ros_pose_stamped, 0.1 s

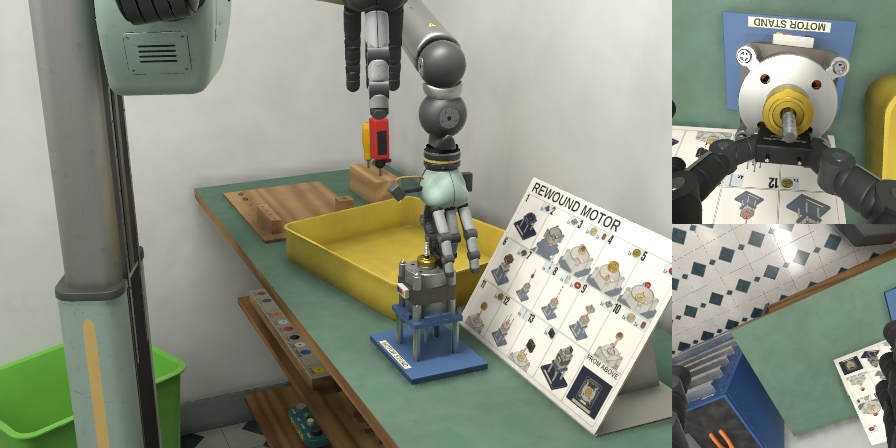R 362 -561 1349, 0 0 -100, 0 100 0, 126, tips 0 -75 145, 23 74 147, 0 74 147, -23 74 147. L 485 -109 988, -1 -1 -100, -34 94 -1, 23, tips 0 21 143, 23 -78 145, 0 -20 145, -23 -78 145. Base. Camera 321 -1525 1528, -1 95 -32, 100 0 -3
right_pose: {position: {x: 0.3618, y: -0.5605, z: 1.3487}, orientation: {x: 0.000, y: -1.000, z: -0.001, w: 0.001}}
right_gripper: {position: 0.1261}
right_thumb: {thumb_x: 0.0000, thumb_y: -0.0753, thumb_z: 0.1451}
right_index: {index_x: 0.0230, index_y: 0.0736, index_z: 0.1467}
right_middle: {middle_x: 0.0000, middle_y: 0.0736, middle_z: 0.1467}
right_ring: {ring_x: -0.0230, ring_y: 0.0736, ring_z: 0.1467}
left_pose: {position: {x: 0.4853, y: -0.1088, z: 0.9884}, orientation: {x: 0.171, y: -0.985, z: 0.006, w: 0.005}}
left_gripper: {position: 0.0232}
left_thumb: {thumb_x: 0.0000, thumb_y: 0.0210, thumb_z: 0.1425}
left_index: {index_x: 0.0230, index_y: -0.0782, index_z: 0.1446}
left_middle: {middle_x: 0.0000, middle_y: -0.0199, middle_z: 0.1451}
left_ring: {ring_x: -0.0230, ring_y: -0.0777, ring_z: 0.1447}
base: {forward: 0.0000, left: 0.0000, turn_left: 0.000}

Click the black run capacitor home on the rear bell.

right_pose: {position: {x: 0.3620, y: -0.5605, z: 1.3486}, orientation: {x: 0.000, y: -1.000, z: 0.000, w: 0.001}}
left_pose: {position: {x: 0.4850, y: -0.1079, z: 0.9863}, orientation: {x: 0.171, y: -0.985, z: 0.002, w: 0.006}}
left_gripper: {position: 0.0084}
left_thumb: {thumb_x: 0.0000, thumb_y: -0.0132, thumb_z: 0.1231}
left_index: {index_x: 0.0230, index_y: -0.0784, index_z: 0.1447}
left_middle: {middle_x: 0.0000, middle_y: 0.0303, middle_z: 0.1086}
left_ring: {ring_x: -0.0230, ring_y: -0.0784, ring_z: 0.1447}
base: {forward: 0.0000, left: 0.0002, turn_left: 0.000}
